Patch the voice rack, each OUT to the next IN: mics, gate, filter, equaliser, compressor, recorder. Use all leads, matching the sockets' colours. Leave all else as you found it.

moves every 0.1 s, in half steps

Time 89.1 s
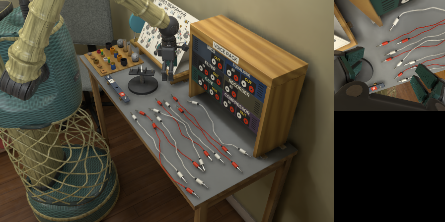C540 R492707570500600500486500401112e413573524

hold
R495488497
R488470490
R475442479500498498500
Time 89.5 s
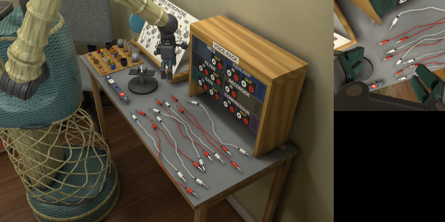C540 R491703569501600500486500401112e410571523

R464414467
R453400451500488490500
R448402435497474478500e374452425
R449424435499472476500
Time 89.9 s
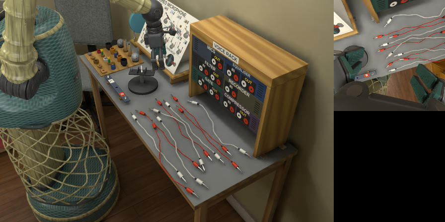C540 R481682557512599500499500400112e389562510

R462450445500478480500
R474470452499482484500
R476474456499482486500e442502428
R472474453501482485500e456520387
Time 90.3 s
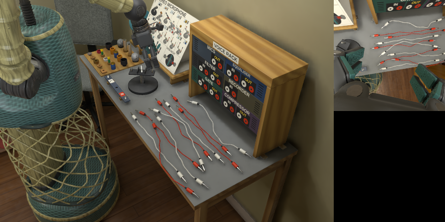C540 R474675547525597503514500401112e371559495

R472482445503484485500e464536358
R475492440503484487500e469550351
R475494442501484487500e469564351
R476494444502486489500e468568366
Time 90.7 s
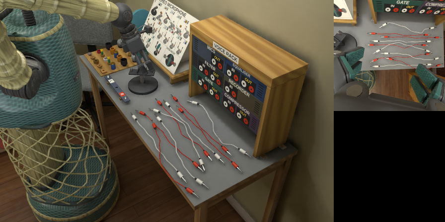C540 R468673534534594509526500403112e364570464

R477498448503492493500e471560394
R484500463501496496500e481544428
R493500485e493522469
hold
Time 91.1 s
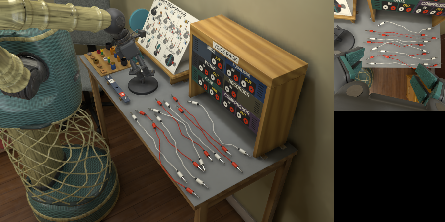C540 R466673527536592511529500404112e359579447

hold
hold
R516510490498502502460e523516485
R535522482500504502460e545530472
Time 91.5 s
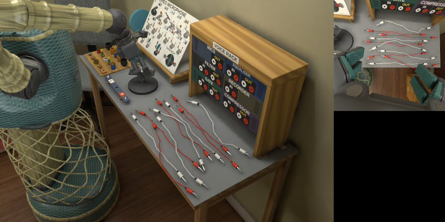C540 R468674526536593510528500404107e361581446

R563540470503510503460e562524485
R582552462504518507460e575512509
R594558460504530511460e587506527
R600560459507538513467e593506534
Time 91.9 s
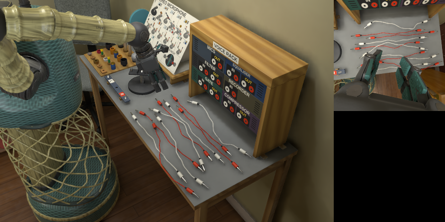C540 R486685518530595508511505401035e377584446

R602560458509542514500e595512533
R602560458511544514500e594522529
R602560458511546512500e593532525
R602560458513544512500e590530530
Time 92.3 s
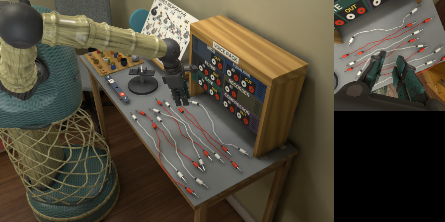C540 R508699509522597507478512403028e398590452

R603560458514544509500e588534528
R605560457514544507500e586548519
R605562455516544507500
R607560455517542505500
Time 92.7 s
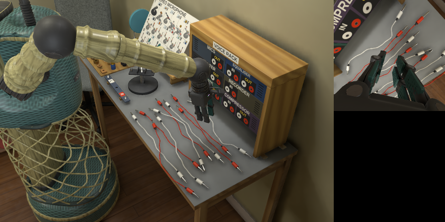C540 R530712499518598513447520417028e417600456

R607560455517540503500
R603562456515536501500e574580501
R598568459510526500500e570584502
R587572465506516499500e565582507
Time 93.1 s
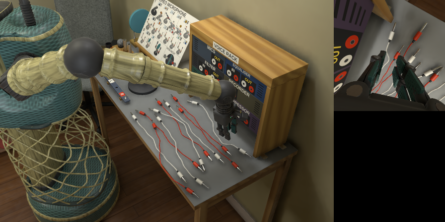C540 R550724491518597517431525432028e433617457

R559562481503508497500
R532546495
R513520501
hold
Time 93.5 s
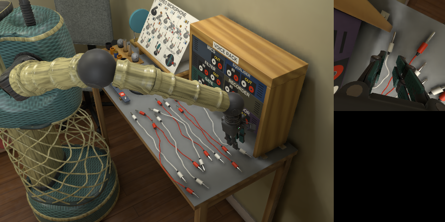C540 R558735488519596518429527435028e441628458

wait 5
R500498502
hold
hold
hold
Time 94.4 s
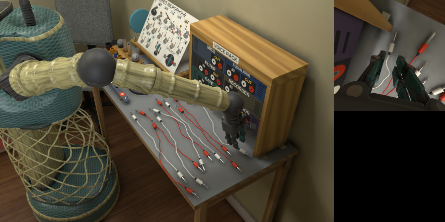C540 R559734489520596518429527435028e441627459

R502508502
R507520505
R509530506
R512534508
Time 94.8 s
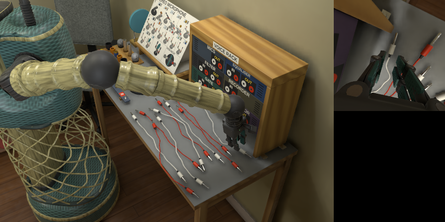C540 R560739490520596518429527435028e443629460

R509532506
R505524505
R502512502
R500502502
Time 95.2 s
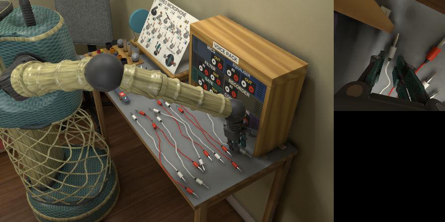C540 R561744490520596518429527435028e445633461

hold
hold
hold
R500504500
R502508502
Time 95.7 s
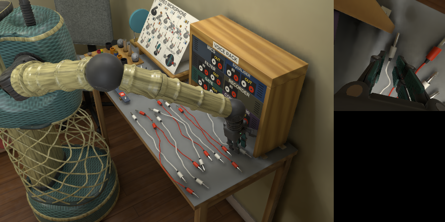C540 R561744490520596518429527435028e445633461

R503510503
R503510503
R501510504
R500498500
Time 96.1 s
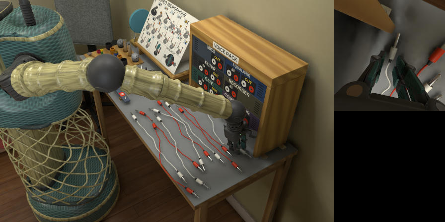C540 R562746491520596518429527435028e446634462

hold
R500500500
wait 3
R500500502500500500494
R500502502
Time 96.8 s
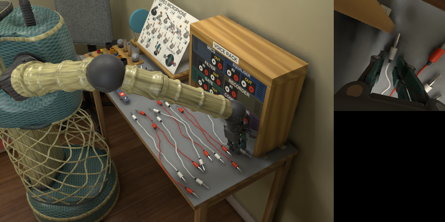C540 R562746491520596518429527435028e446634462

R498506500
hold
hold
hold
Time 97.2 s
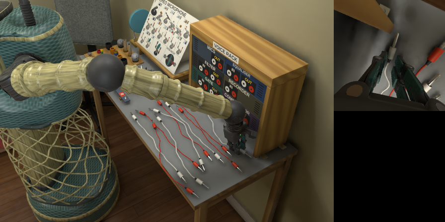C540 R562746490520596518429527435022e446634462

R503504503
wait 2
R500504502
hold
R500504502502500500478
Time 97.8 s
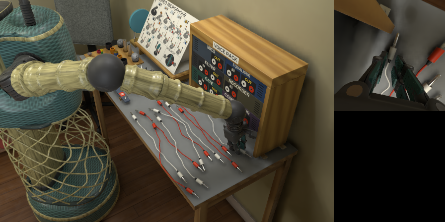C540 R562746490520596518429527435022e446634462

hold
hold
hold
R498498498
R491490496
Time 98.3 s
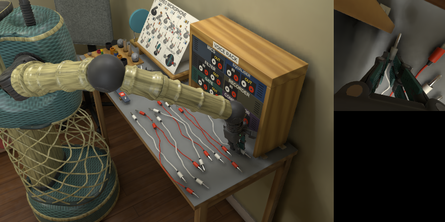C540 R562746490520596518429527435014e446634461

R473470487500498500500
R452442477498494500500
R431418474497480503500
R417404477493460506500e428448448
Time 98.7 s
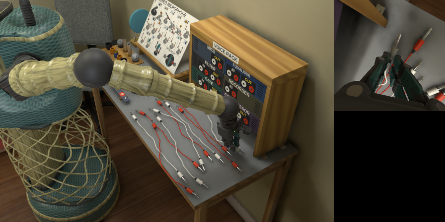C540 R552735486519596519433526430014e437624455

R411400478490442508500
R410398482488430509500
R411396486488426509500
R412394488485426507500e432460469
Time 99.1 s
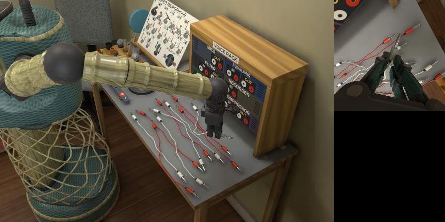C540 R533714482507598516472517405014e421614446

R428404499485424505500e447466481
R457422517484424503500e474474501
R504468536484428501500e519494523
R557526547485432499500
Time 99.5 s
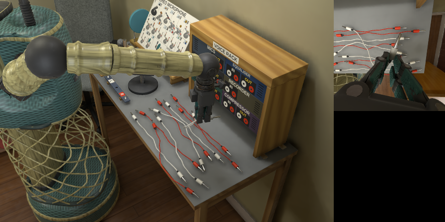C540 R524698485500600506526506404014e415609445

R586562547489446498500
R585570545495468497500
R563552536497486497500
R538530523
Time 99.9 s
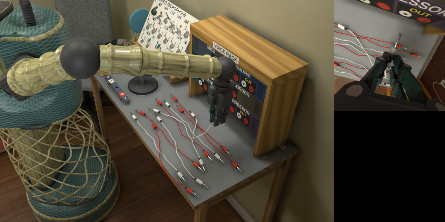C540 R539710493499600501551501414014e432617456

R519514512
R507506505
hold
hold
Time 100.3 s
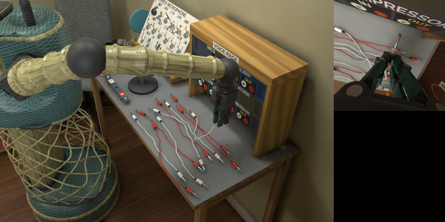C540 R543713496500600500551500414014e435618458

hold
R509500502500496500500e506510499
R517500505500494500500e513514505
R520502506500494500500e517512511
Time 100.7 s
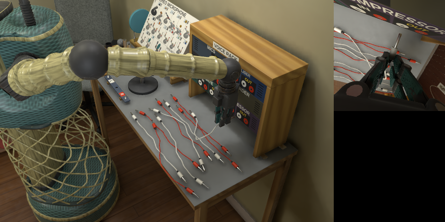C540 R545713496500600500554500416014e436620458

R518500508500496500500e515510511
R514502509
R514508509
R512506510
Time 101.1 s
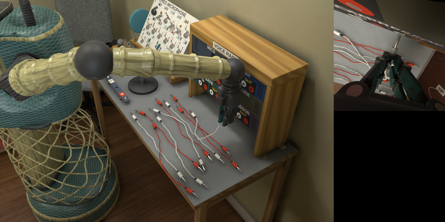C540 R548714498499600500555501416014e439622461

R510500510
R507496505
hold
hold
hold
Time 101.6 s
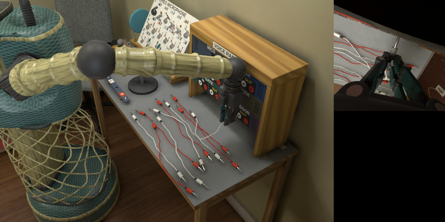C540 R550714499499600500555500416014e441623462

R505500503506500491500
R509502504512500481500
R509502504515500474500
R512502508516500470500
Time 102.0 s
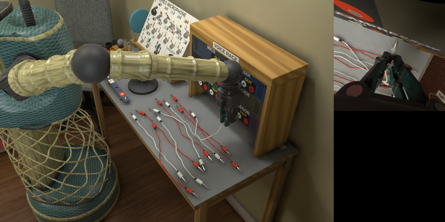C540 R550715499510599507555500416014e437623457

R519500510515500476500
R526498517511500483500
R531496522506500489500
R534498524
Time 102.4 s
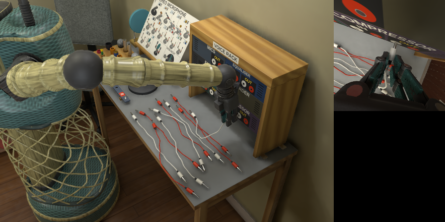C540 R552715500520597514555500417014e434624452

R524498517501500496500
R521498514
R516498509e506510499
hold
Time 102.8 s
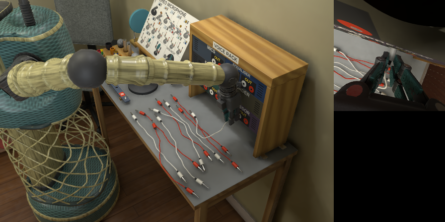C540 R554715502520597514555500416014e436625453

R507498505
R502498502
hold
R502498502
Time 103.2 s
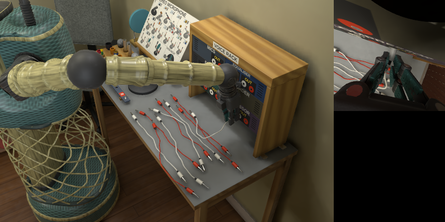C540 R554715502521597514555500416014e435625453

hold
hold
R500498502502500498510
R498496502500500500508
R496490501500498500500
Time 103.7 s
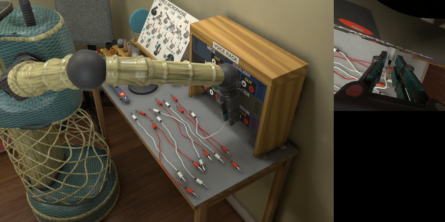C540 R554715502521597514555500416022e435625452

R491482498
R481462490
R468442484500498500506
R447432483498482502500e452476465
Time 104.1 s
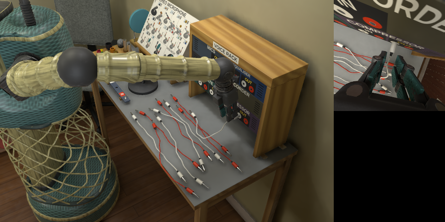C540 R549706499521597515557500418027e430620450

R432438490495464505500e451486459
R436478518493446508500e476502474
R450520552492432510500e509516496
R462546571490426508500e532524514
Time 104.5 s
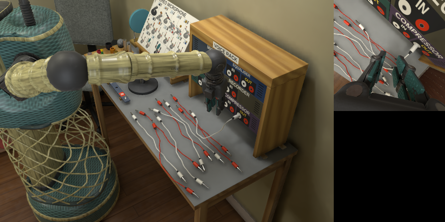C540 R536703505510598516586499449028e424620444

R467552576487426507500e539524522
R467552576487428505500e541522528
R469552578488428502500e542518532
R470554580488428502500e540518536
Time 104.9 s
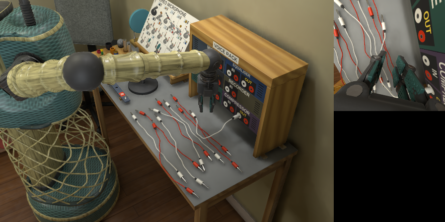C540 R529715521501600509600499501028e433625450

R470554580488430501500e541516538
R466564581489444498500e538516537
R467568575493462497500
R475562548498480498500
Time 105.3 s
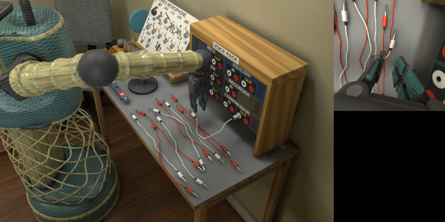C540 R523729537500600501593500538028e441628458

R488546521
R497524505
hold
hold
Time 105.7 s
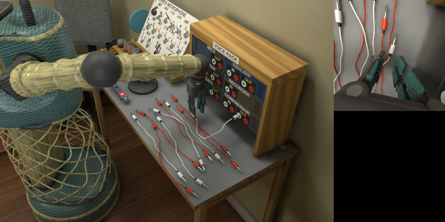C540 R522733539500600501592500539028e443629460

hold
R500518500
R502538500500500502500
R502550502e517532503
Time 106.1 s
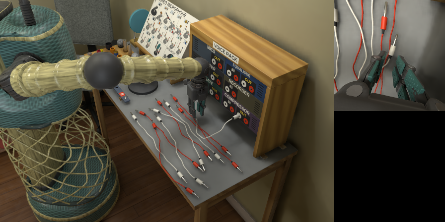C540 R522737539499600502592500539028e445631461

R502550502
R500538500
R500520500
R498508500
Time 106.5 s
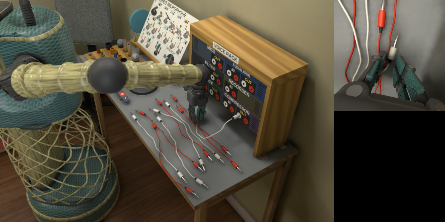C540 R522746539499600502592500539028e447636461

hold
R500500500
hold
hold
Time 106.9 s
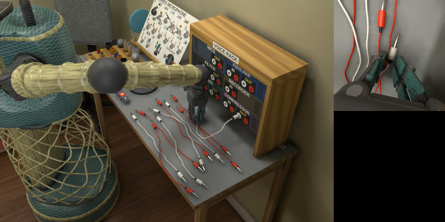C540 R522746539499600502592500539028e447636461

hold
hold
hold
R500500502500498500472
hold
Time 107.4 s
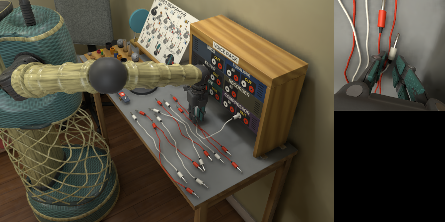C540 R522746539499600502592500539028e447636461

R500500500
hold
hold
hold
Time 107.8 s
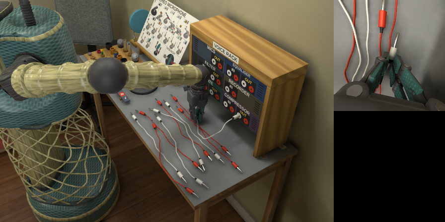C540 R522746539499600502592500539014e447636461

hold
hold
R500496500
R500486500
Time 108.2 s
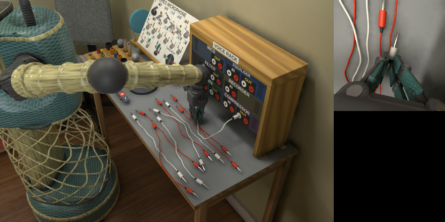C540 R522746539499600502592500539014e447636461

R501468496500504500500
R502436481500514500500e476472483
R503412465502528502500e464462473
R501410455504552501500e455454471
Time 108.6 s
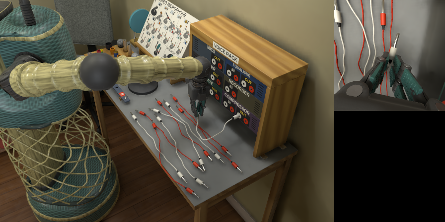C540 R523731533499600503597500524014e442630458

R499420449504572501500e451452473
R497426449502580502500e451450480
R498428451502580500500e452450484
R498430453504580499500e452448488
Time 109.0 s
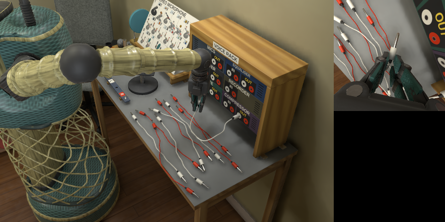C540 R522715523502600506594500466014e431619453

R501430457504580499500e453448491
R506430460503580497500e457448501
R515432464502574498500e466452511
R535432472500556498500e488466523
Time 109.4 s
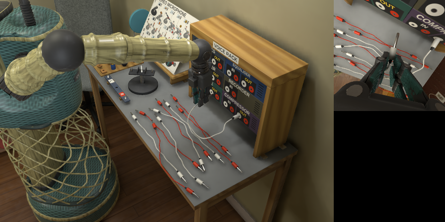C540 R525700514508599507561501421014e422608452

R548442486500534500500
R545470499500516500500
R526494509
R512502508
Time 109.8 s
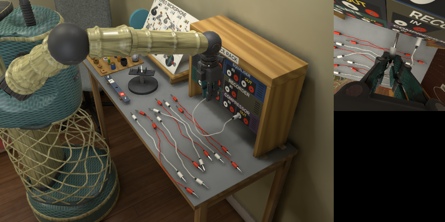C540 R533694514508600506552501414014e424606457

hold
hold
hold
hold
R504500507500502500500
